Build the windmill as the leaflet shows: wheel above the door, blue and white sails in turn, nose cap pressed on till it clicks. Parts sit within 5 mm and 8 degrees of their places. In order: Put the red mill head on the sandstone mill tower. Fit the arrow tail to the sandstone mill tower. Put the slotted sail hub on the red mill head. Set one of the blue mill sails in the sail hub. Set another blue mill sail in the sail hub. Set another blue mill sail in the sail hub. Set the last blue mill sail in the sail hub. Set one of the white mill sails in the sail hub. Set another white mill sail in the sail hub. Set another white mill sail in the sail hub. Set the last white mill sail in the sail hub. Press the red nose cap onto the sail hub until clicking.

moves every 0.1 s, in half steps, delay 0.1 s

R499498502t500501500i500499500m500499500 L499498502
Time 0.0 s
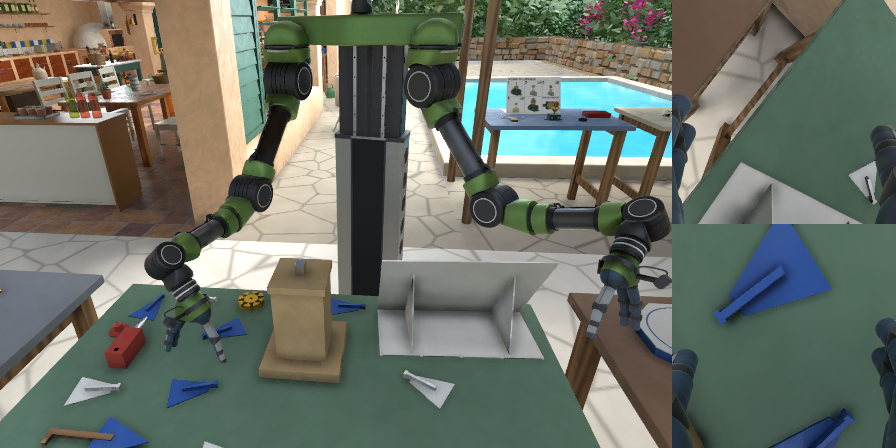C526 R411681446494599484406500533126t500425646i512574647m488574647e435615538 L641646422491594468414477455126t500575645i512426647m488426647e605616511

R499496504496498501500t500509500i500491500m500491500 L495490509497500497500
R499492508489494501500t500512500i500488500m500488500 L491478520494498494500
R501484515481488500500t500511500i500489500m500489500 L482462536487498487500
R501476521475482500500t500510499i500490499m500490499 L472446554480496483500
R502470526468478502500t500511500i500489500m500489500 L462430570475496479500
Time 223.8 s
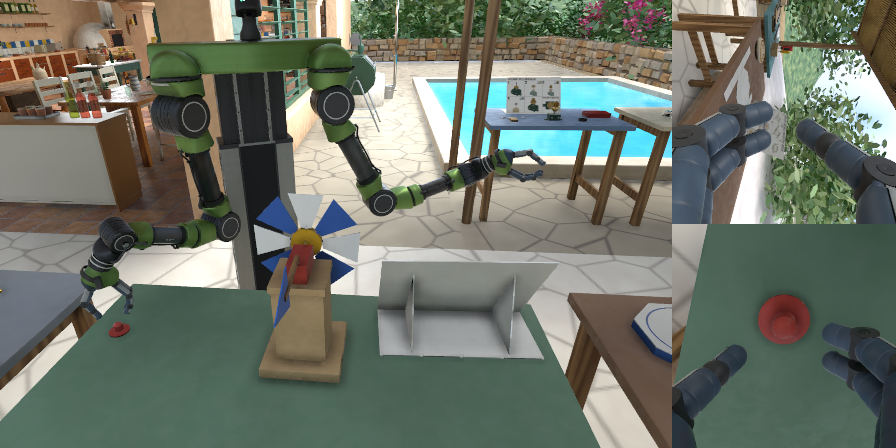C526 R340681487502600501593498537055t500463646i512536647m488536646e402651560 L668616586590506456504400493017t500518645i512483647m488484646e535643591

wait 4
R498502499
hold
hold
hold
R499526504t500504500i500496500m500496500
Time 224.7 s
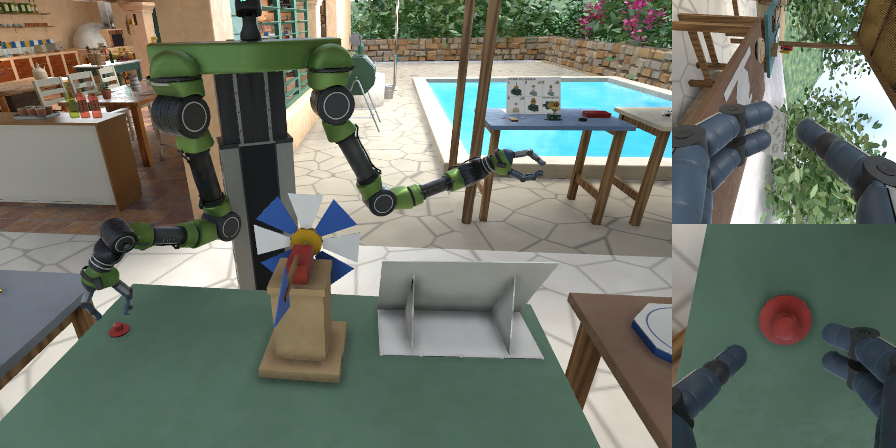C526 R340681487501600501593499537055t500463646i512536647m488536646e402651560 L668616586590506456504400493017t500518645i512483647m488484646e535643591

R499550504t500505500i500490500m500490500
R499564504501500498500t500505500i500495500m500490500
R497560501t500505500i500495500m500495500
R497546501t500506500i500496500m500497500
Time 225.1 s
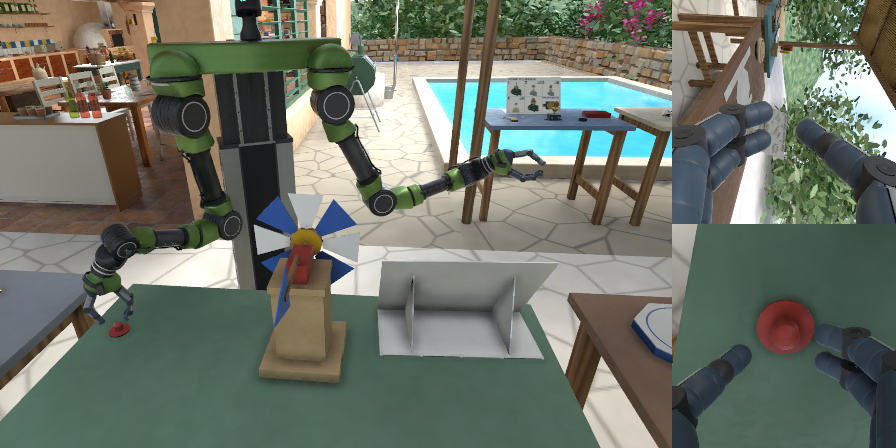C526 R340687487502600501593498537044t500468646i512530647m488529647e403650562 L668616586590506456504400493017t500518645i512483647m488484646e535643591

R497532501t500503499i500497499
R499518502t500508498i500493499m500493499
Rt500503500i500498500m500499500
Rt500505499i500496499m500497499
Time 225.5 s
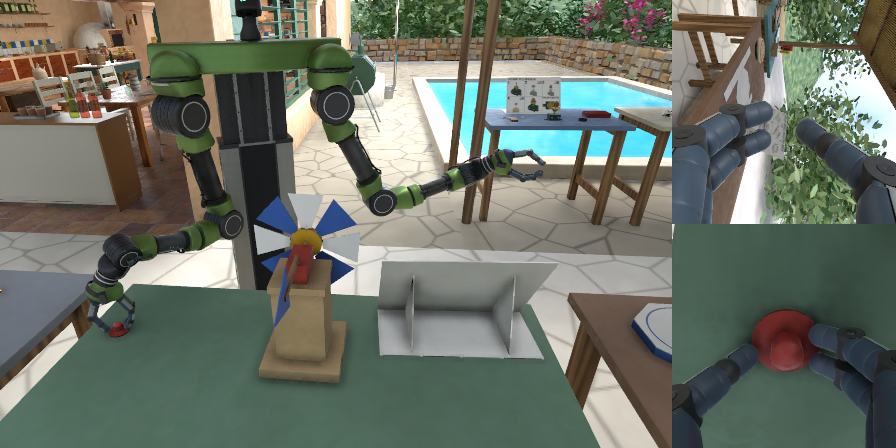C526 R340694487502600501593498537035t500473645i512526646m488525646e404650562 L668616586590506456504400493017t500518645i512483647m488484646e535643591

R497502501t500498501i500502501m500502501
hold
Rt500497501
Rt500508500i500492500m500495500
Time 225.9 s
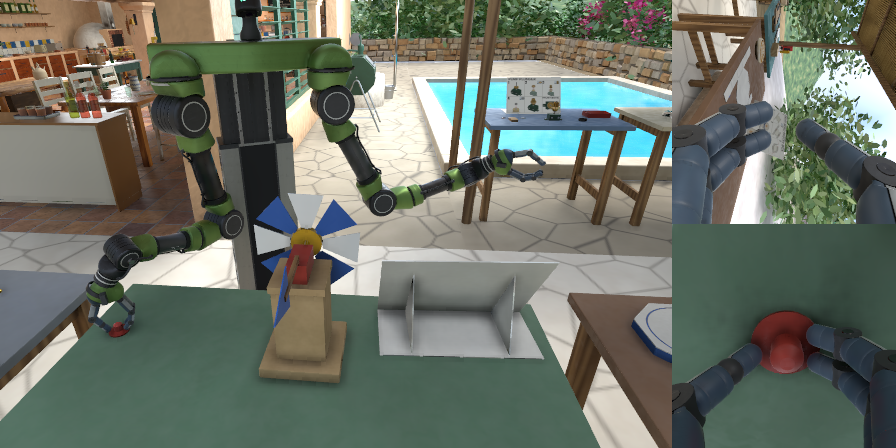C526 R340694487502600501593498537033t500475645i512525647m488525647e404650563 L668616586590506456504400493017t500518645i512483647m488484646e535643591

Rt500510500i500489500
Rt500505500i500494500m500494500
Rt500504500i500495500m500494500
Rm500494500
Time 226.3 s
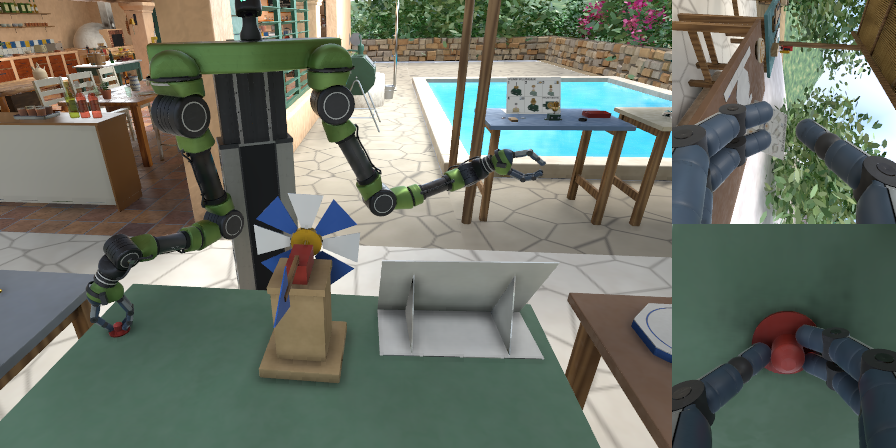C526 R340694487502600501593498537019t500482646i512517647m488519647e404650563 L668616586590506456504400493017t500518645i512483647m488484646e535643591

Rt500504499i500496499m500498499
Rt500509496i500493497m500495497
Rt500512495i500491496m500493496
Rt500509496i500493497m500494497
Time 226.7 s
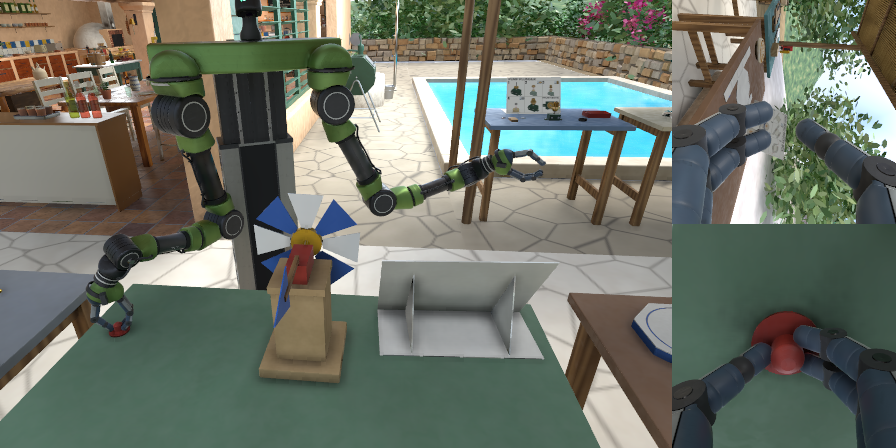C526 R340694487502600501593498537015t500484645i512515647m488517646e404650563 L668616586590506456504400493017t500518645i512483647m488484646e535643591

Rt500506498i500494498m500495499
R498492499t500507498m500494499
R498476499t500508498i500493498
R506448496499498502500m500493498
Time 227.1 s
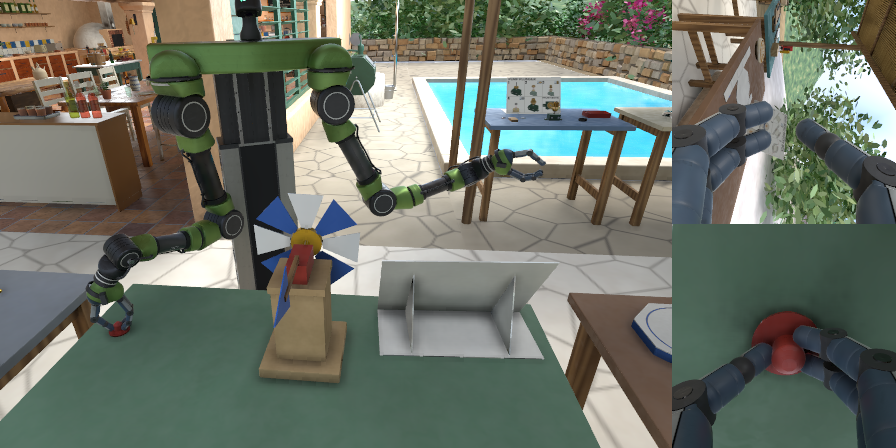C526 R340693487502600501593498537015t500484645i512515646m488517646e404650563 L668616586590506456504400493017t500518645i512483647m488484646e535643591

R521416488503494503500
R544398481506490508500t500507498m500494498
R572398473509484511500
R596412470508482515500t500507497
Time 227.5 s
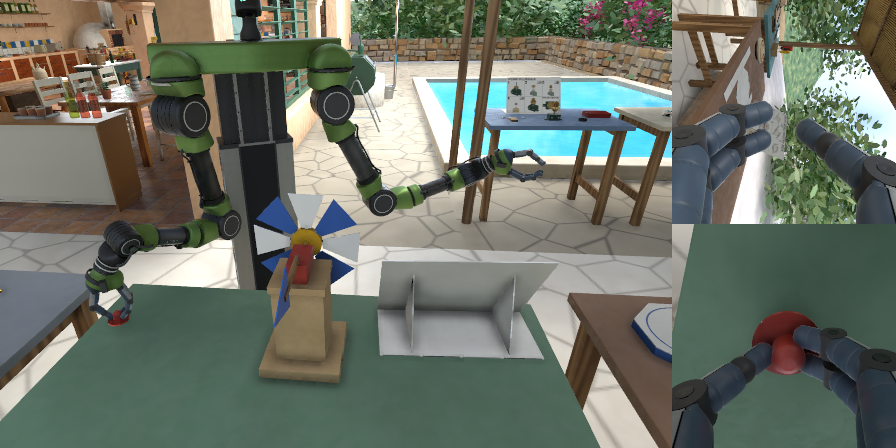C526 R344680485499600502592500540015t500484645i512515647m488517646e402650562 L668616586590506456504400493017t500518645i512483647m488484646e535643591

R610428473505480516500
R612440478502480520500
R609446483501480521500
R601446487498478527500m500493498
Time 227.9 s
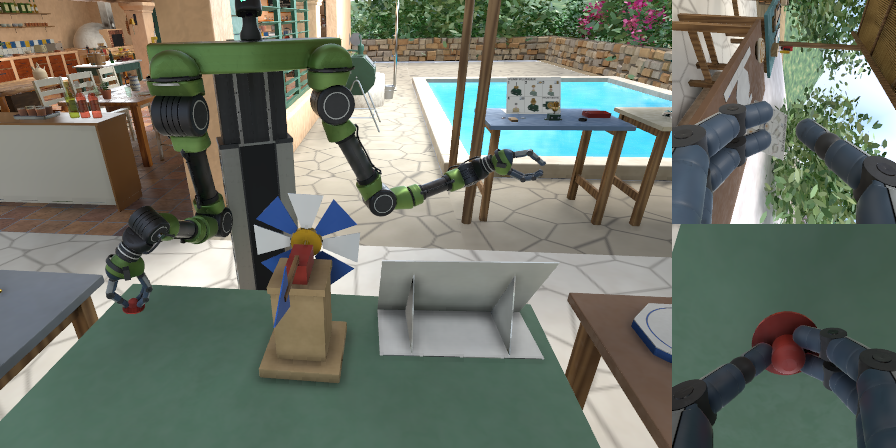C526 R361668481487599504586509550015t500484645i512515647m488517646e395650564 L669616586590506457504400493017t500518645i512483647m488484646e535643591

R595444491495478528500
R590440494490476530500
R587438497487476534500
R586434501482476534500
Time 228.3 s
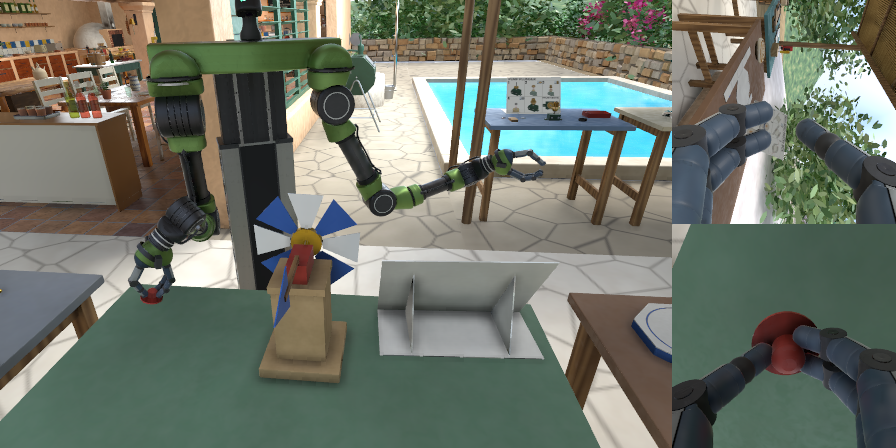C526 R376659479471596498576524560015t500484645i512515647m488517646e387650564 L669616586590506457504400493017t500518645i512483647m488484646e535643591

R585430505478476535500
R583426510474478534500
R583424517470478532500
R584422525469478530500
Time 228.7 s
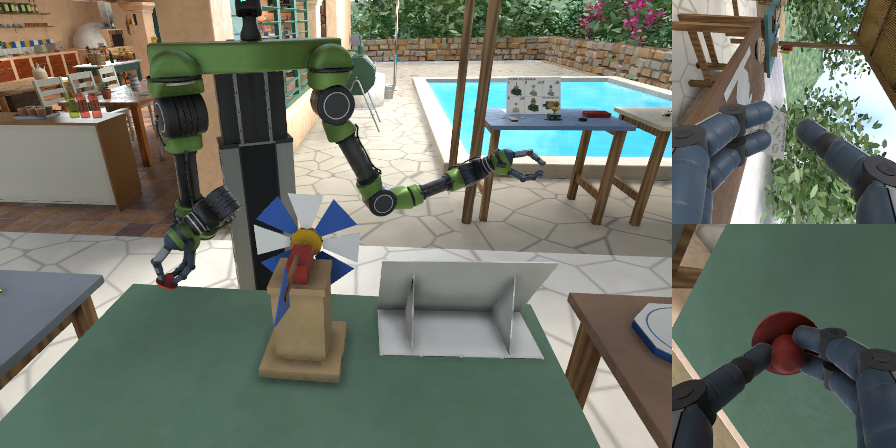C526 R390647480454587482561546564015t500484645i512515647m488517646e380651560 L668616586590506457504400493017t500518645i512483647m488484646e535643591

R586420534466478527500
R584422546465476524500
R584426557464476520500
R584432565465474518500
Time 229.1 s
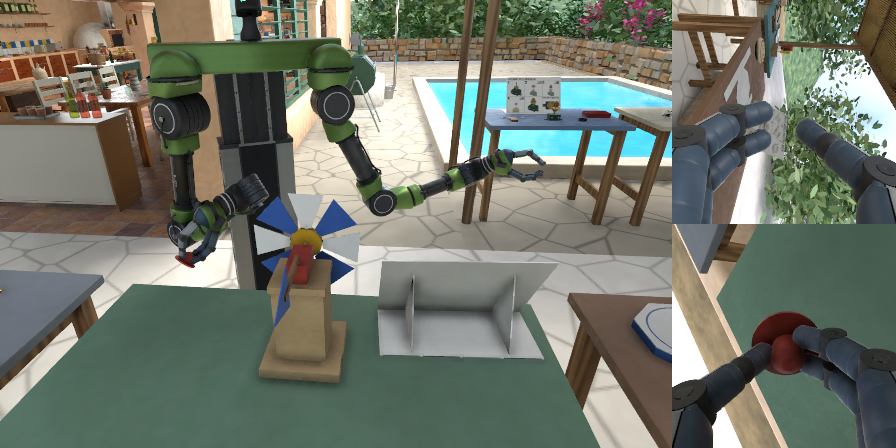C526 R404634485445573460545566560015t500484645i512515647m488517646e378651552 L669616586590506457504400493017t500518645i512483647m488484646e535643591

R585440576466474514500
R585454580470470515500
R588470586474466517500
R593486581477462520500
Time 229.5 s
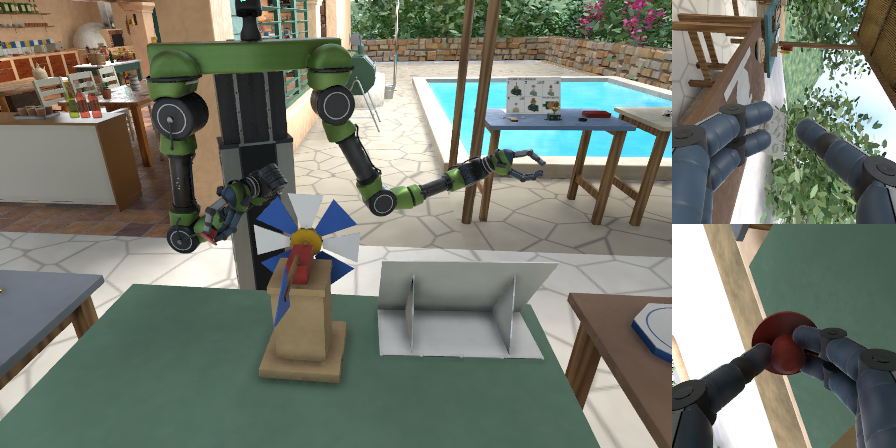C526 R418624497448559438530580552015t500484645i512515647m488517646e379652546 L668616586590506457504400493017t500518645i512483647m488484646e535643591

R603500572476462522500
R614508556472466520500
R625512543467468517500
R634514529465470512500
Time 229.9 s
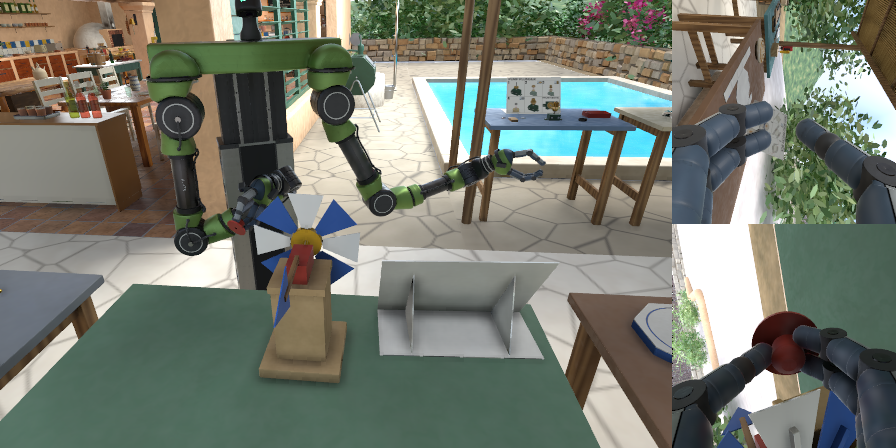C526 R435623508456543421510590543015t500484645i512515647m488517646e384652543 L668616586590506457504400493017t500518645i512483647m488484646e535643591

R639514520462472507500
R642514511463472505500
R642512502463472503500
R641514493465470503500
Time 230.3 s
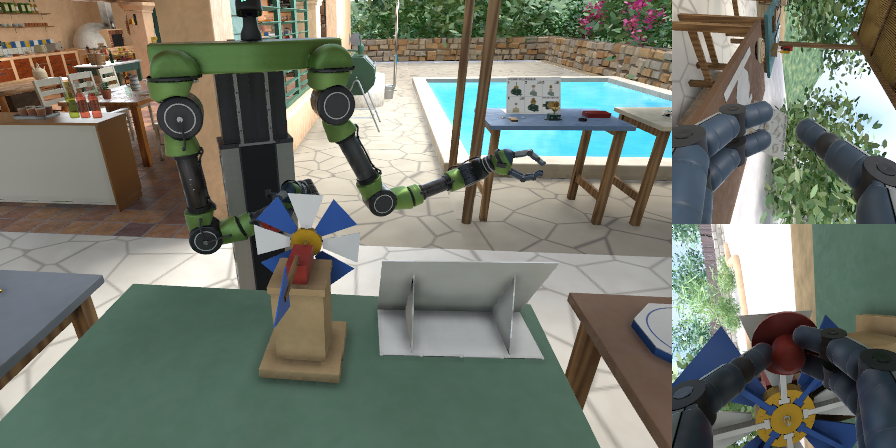C526 R458625511468524408501597525015t500484645i512515647m488517646e394652545 L669616586590506456504400493017t500518645i512483647m488484646e535643591

R641516487467468504500
R624516473473470504500
R599516461480474504500
R564512458489482503500
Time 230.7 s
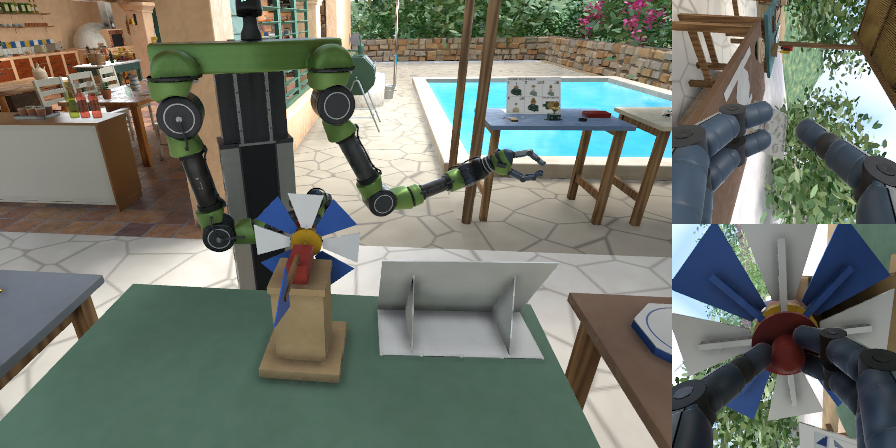C526 R480627509482506402497600507015t500484645i512515647m488517646e404652547 L669616586590506456504400493017t500518645i512483647m488484646e535643591

R533508469493488502500
hold
hold
hold
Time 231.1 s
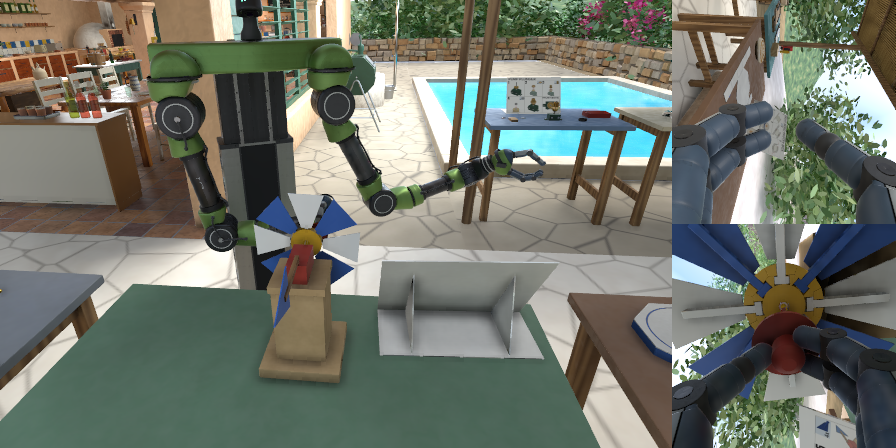C526 R486628504489502401496600503015t500484645i512515647m488517646e407651547 L668616586590506456504400493017t500518645i512483647m488484646e535643591

hold
R486498491502498501500
R473498481
R463498471502496501500
R462498469
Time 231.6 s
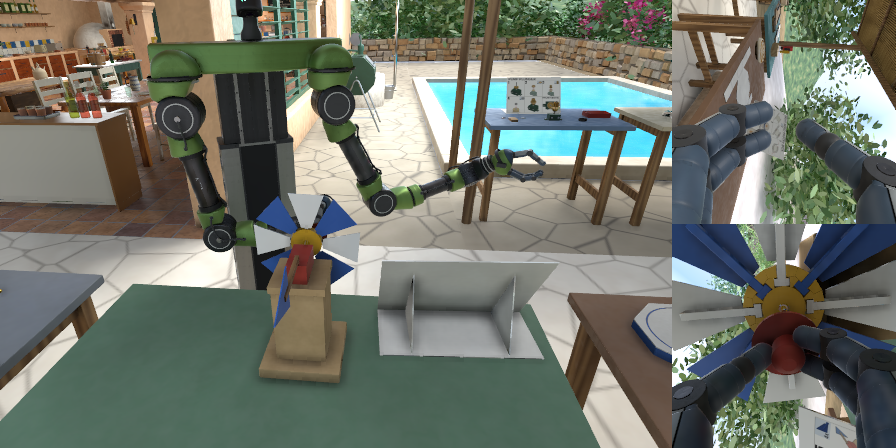C526 R485628503490503401495600503015t500484645i512515647m488517646e404652546 L669616586590506456504400493017t500518645i512483647m488484646e535643591

R471498474
R482498479500498500500
R492498487
R497500491
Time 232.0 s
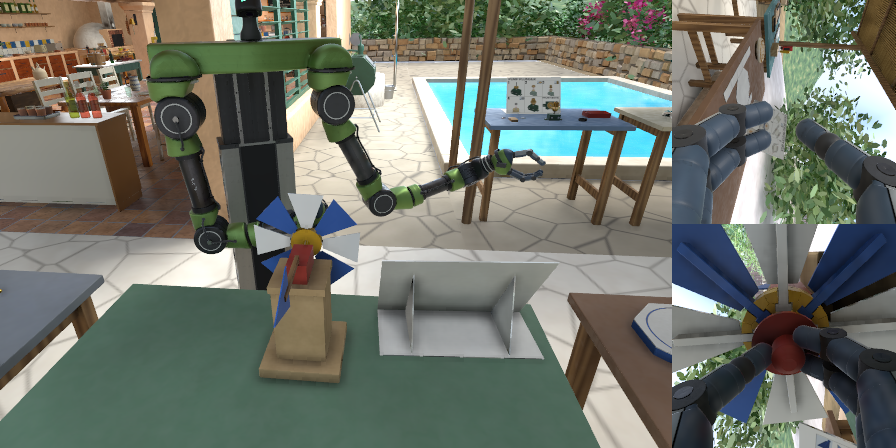C526 R480628498491503400495600504015t500484645i512515647m488517646e399652545 L668616586590506456504400493017t500518645i512483647m488484646e535643591

R497500491
R497500491
R496498492
R496498492t500505498i500495498m500495498
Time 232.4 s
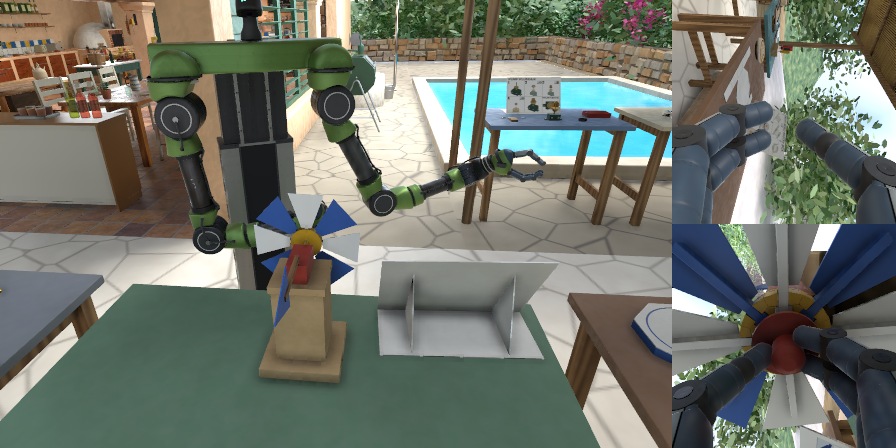C526 R480628496492503400495600504015t500484645i512515647m488517646e398652545 L669616586590506456504400493017t500518645i512483647m488484646e535643591

hold
hold
Rt500506498i500494498
Rt500507498m500494498
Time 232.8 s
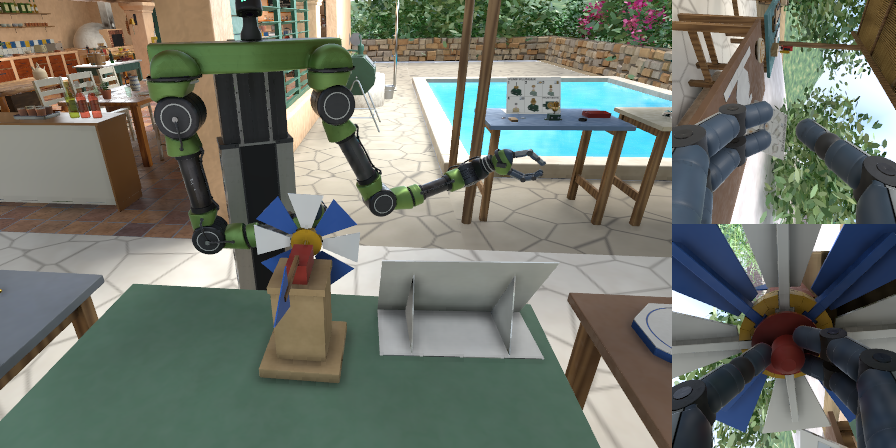C526 R480628495492503400495600504015t500484645i512515646m488517646e398652545 L668616586590506456504400493017t500518645i512483647m488484646e535643591

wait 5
R497498501
hold
hold
R497498497
R496498492
R496498488
R496500486
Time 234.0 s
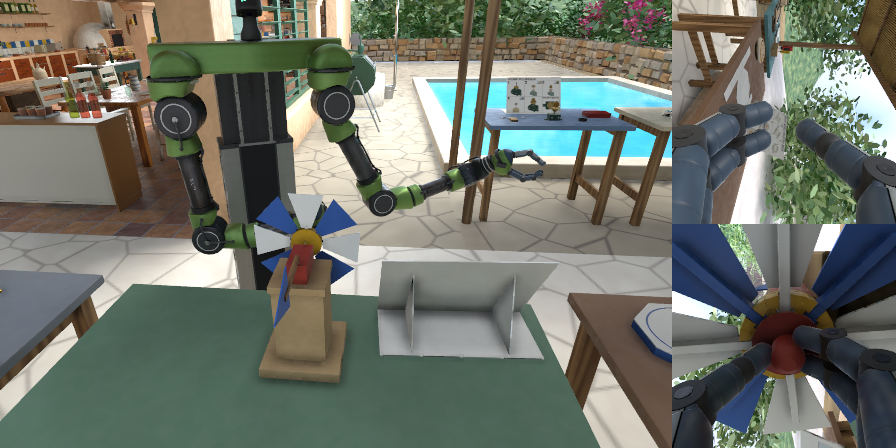C526 R480628495492503400495600504015t500484645i512515646m488517646e398652545 L668616586590506456504400493017t500518645i512483647m488484646e535643591

R494500485
R495500484t500508498i500492498m500493498
R494500481t500509497i500491497m500492497
R495500482
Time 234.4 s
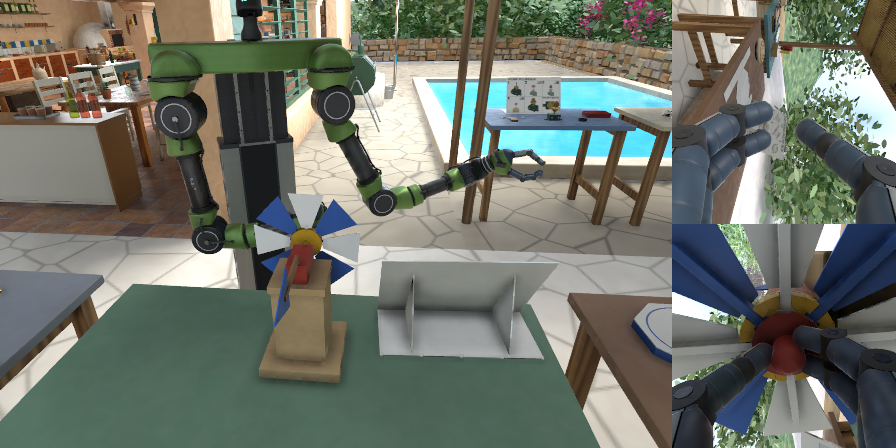C526 R480628494492503400495600503014t500485645i512515646m488517646e397652545 L669616587590506456504400494017t500518645i512483647m488484646e535643591

Rm500491497
R495500484
R497500491t500509497i500490497m500490497
R496500499t500511496
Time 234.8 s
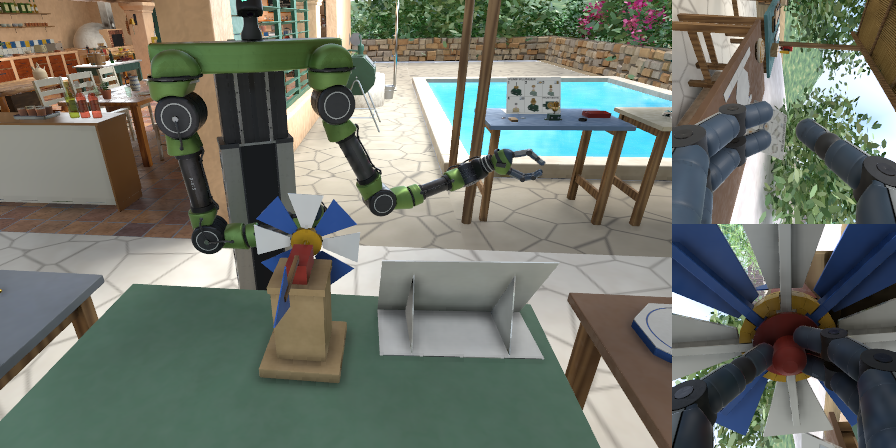C526 R480627494492503400495600503014t500485644i512515646m488518646e397652545 L668616587590506456504400494017t500518645i512483647m488484646e535643591

R498500506
R499500510
R499500510
hold
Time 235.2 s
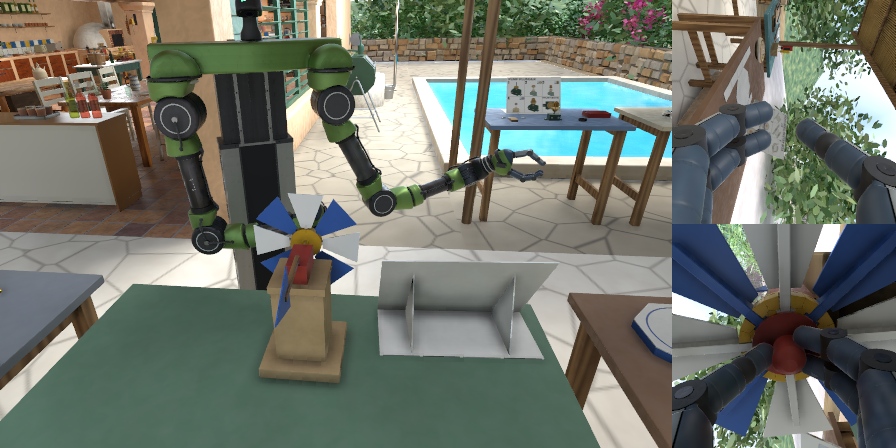C526 R480628494492503400495600504014t500485645i512515646m488518646e398652545 L668616586590506456504400493017t500518645i512483647m488484646e535643590

Rt500509497i500492497m500492498
Rt500510496i500491497
hold
Rt500510496
Rt500505499i500496499m500496499
R499498508t500500501i500500499m500500499
Rt500499500i500501500m500501500
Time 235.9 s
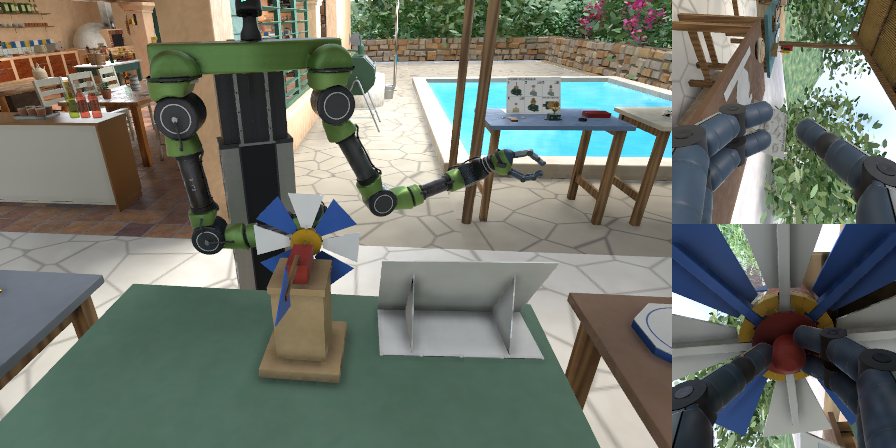C526 R480628495491503400495600504015t500484645i512516647m488518647e398652545 L668616586590506456504400493017t500518645i512483647m488484646e535643591

R499498508t500498500i500503500m500503500
Rt500496499i500503500m500504500
R498498506t500491500i500509500m500508500
R497498510t500484500i500516500m500515500
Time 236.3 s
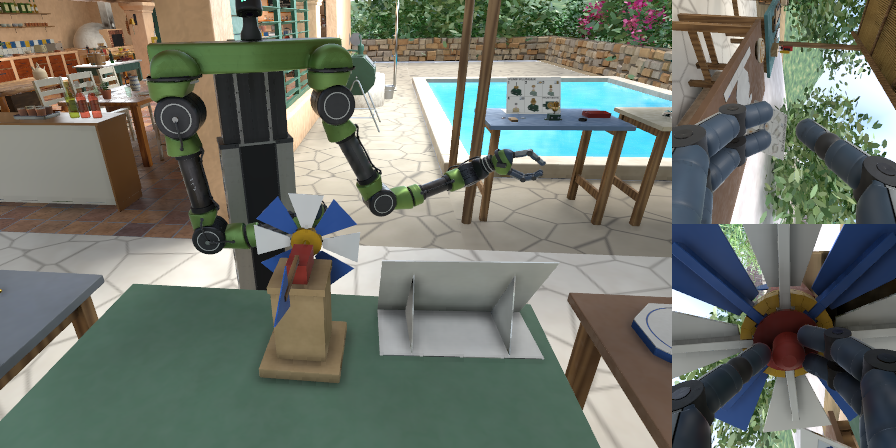C526 R480628496492503400495600504022t500481645i512519647m488522647e398652545 L669616586590506456504400493017t500518645i512483647m488484646e535643591

R499498516t500478500i500522500m500521500
R502498539t500482500i500518500m500516500
R507498570
R509498595t500495500
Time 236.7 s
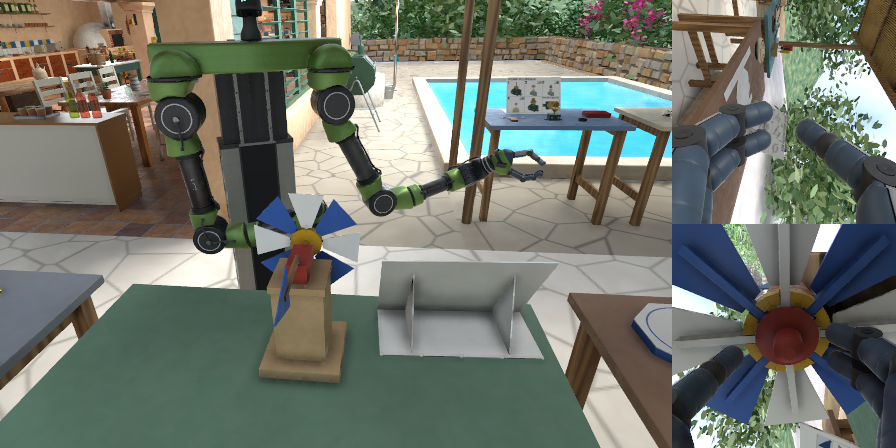C526 R480627499492503400495600504064t500459646i512540647m488541647e398652545 L668616586590506456504400493017t500518645i512483647m488484646e535643591

R510498611
R509500606
R508500591
R506500565
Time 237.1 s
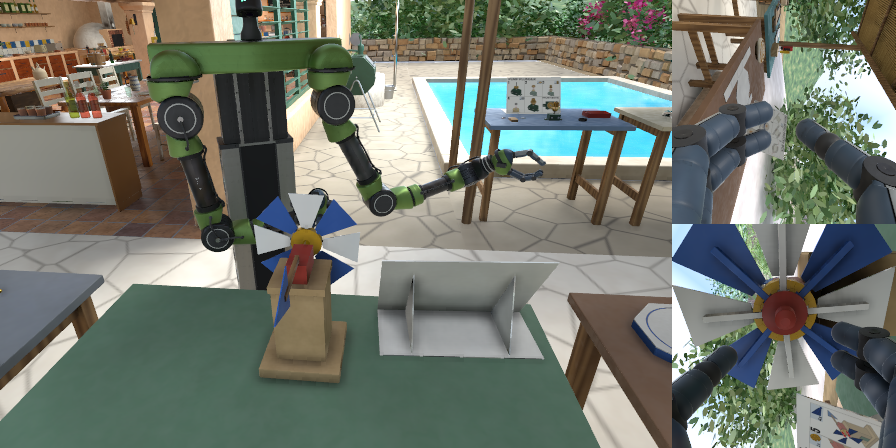C526 R482627516492503400495600503069t500456646i512543647m488543647e402652548 L669616586590506456504400493017t500518645i512483647m488484646e535643591

R502500539
hold
hold
hold
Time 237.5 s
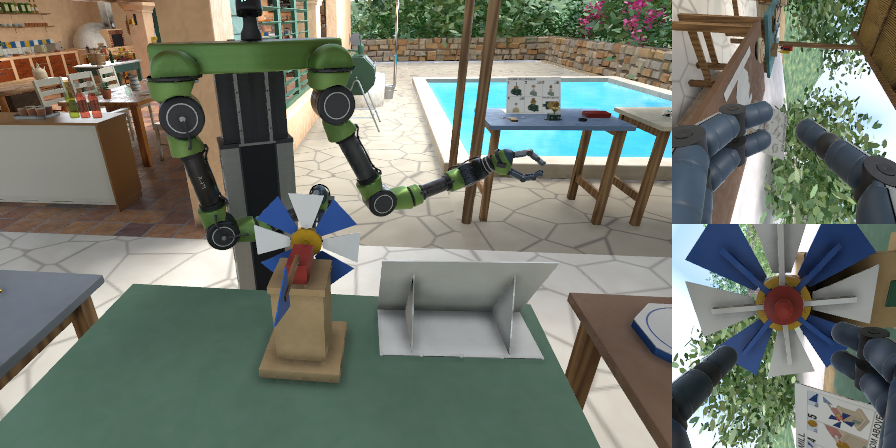C526 R483627523492503400495600504069t500456646i512543647m488543647e405651550 L668616586590506456504400493017t500518645i512483647m488484646e535643591

R498500499
hold
hold
R498500499
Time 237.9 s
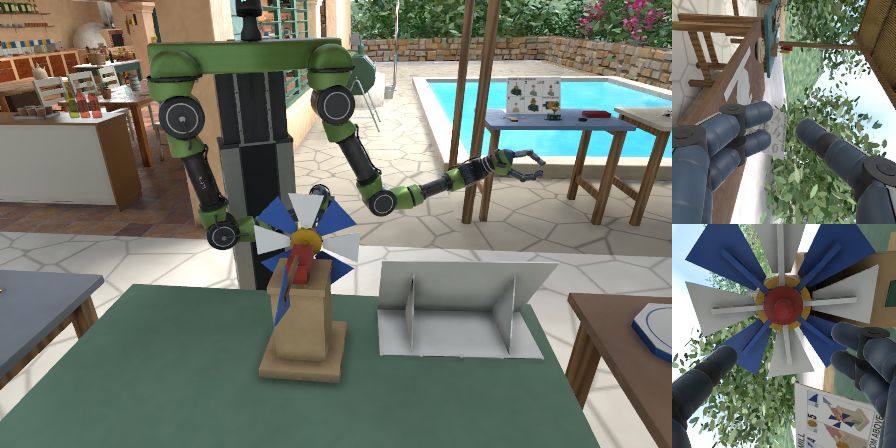C526 R483628523492503400495600504069t500456646i512543647m488543647e406651550 L668616586590506456504400493017t500518645i512483647m488484646e535643591

hold
R498500499
hold
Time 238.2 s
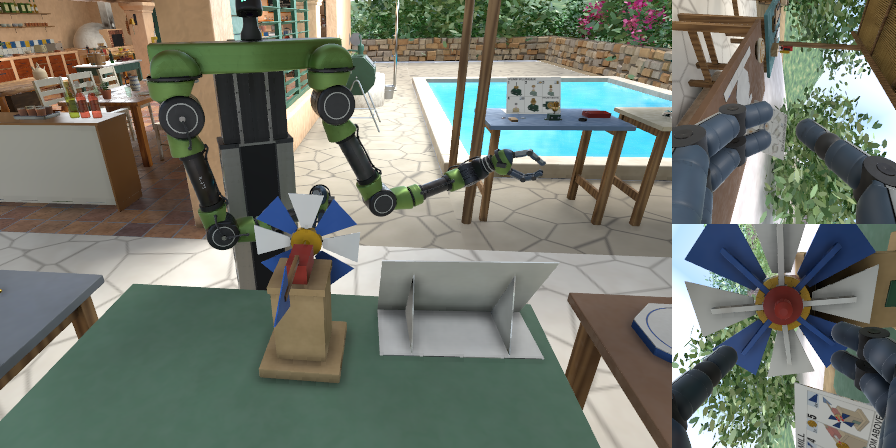C526 R483628523492503400495600504069t500456646i512543647m488543647e406651550 L668616586590506456504400493017t500518645i512483647m488484646e535643591

hold
hold
hold
hold
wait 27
done
